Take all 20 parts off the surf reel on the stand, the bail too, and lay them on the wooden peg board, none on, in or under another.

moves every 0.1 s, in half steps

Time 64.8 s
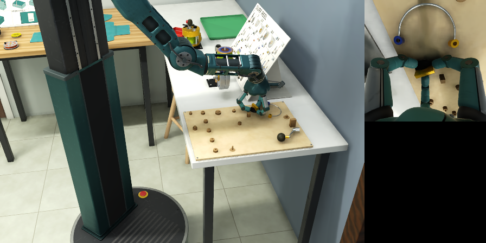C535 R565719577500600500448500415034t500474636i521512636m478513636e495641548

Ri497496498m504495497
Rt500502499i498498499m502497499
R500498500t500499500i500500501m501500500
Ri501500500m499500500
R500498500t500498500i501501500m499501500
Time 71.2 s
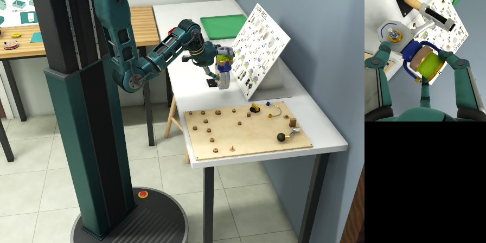C535 R534673606565544562532410530095t500416653i536521658m465520658e451656540

Ri480489495m520489495
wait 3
R499494498
R499486498
R502474499
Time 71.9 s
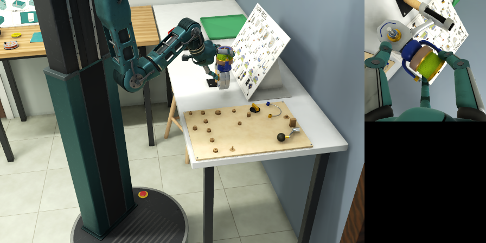C535 R534672606565544562532410530094t500416653i536521658m465520658e452656540

R501464497
R499456498
R499450498
R501446497
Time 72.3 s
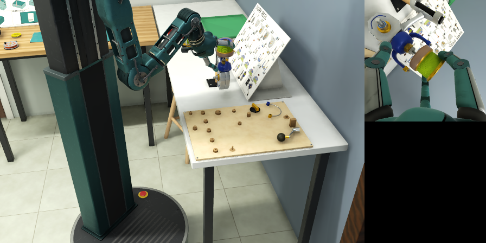C535 R534664606565544562532410530094t500416653i536521658m465520658e455656542

R501444497
R499450498506506501500
R500462500509512503500
R501476497513520505500
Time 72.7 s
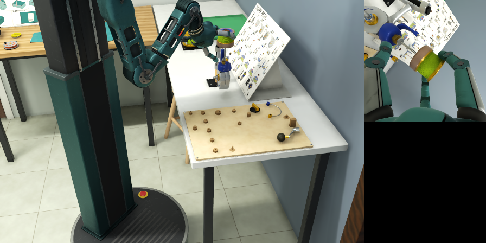C535 R534653605568543559535410524094t500416653i536521658m465520658e459655546

R500486490520526508500
R500490483524530510500
R502490474525534512500
R505490465526538514500
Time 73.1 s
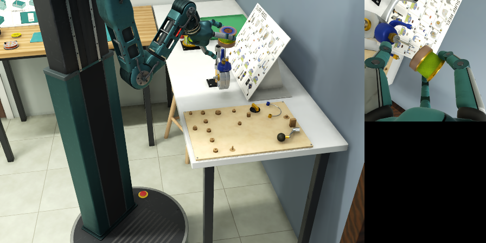C535 R534651600578539549546411498094t500416653i536521658m465520658e457655544

R506492459526540514500
R510496457527540515500
R512502453528542517500
R513504452527542518500
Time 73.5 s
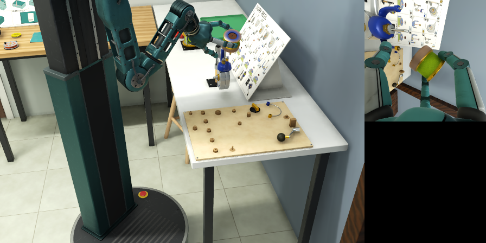C535 R537650590586541531551421466094t500416653i536521658m465520658e454656541

R513508452526542516500
R516514453524542518500
R518518452525544519500
R519522453525544519500
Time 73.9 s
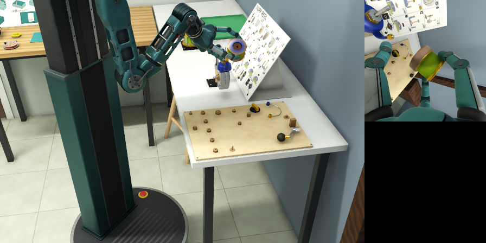C535 R541654579586549512545437436094t500416653i536521658m465520658e453656539

R521526457523542520500
R521528457523542520500
R522530458524542518500
R523534460522542519500
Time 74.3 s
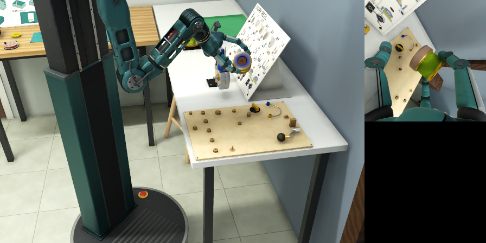C535 R545661570579561495529456415094t500416653i536521658m465520658e454656539

R523534463523542520500
R523536463523542520500
R525538462523544520500
R527538465522542519500
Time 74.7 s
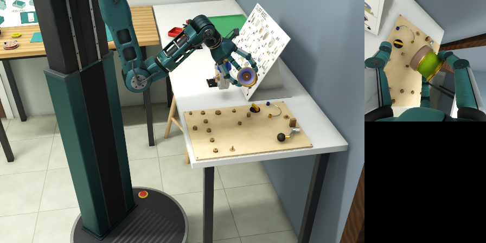C535 R550668562567573485507473404094t500416653i536521658m465520658e458656539

R525538466522542519500
R526538468524544518500
R526540468524544518500
R526538468524542518500
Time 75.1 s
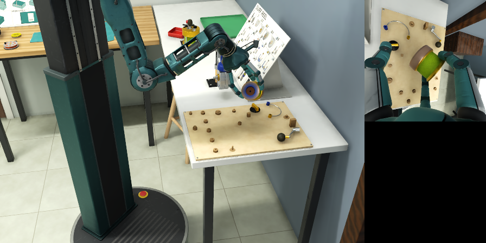C535 R556679554547586480474492404094t500416653i536521658m465520658e463655539

R527536469524542518500
R530536470524542518500
R529536471522542519500
R529534471524544518500
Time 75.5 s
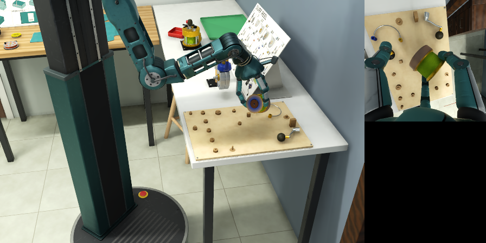C535 R561686548531594483449501414094t500416653i536521658m465520658e471653538

R529532471523544516500
R527530472522540514500
R525528473522536514500
R521524478521532513500
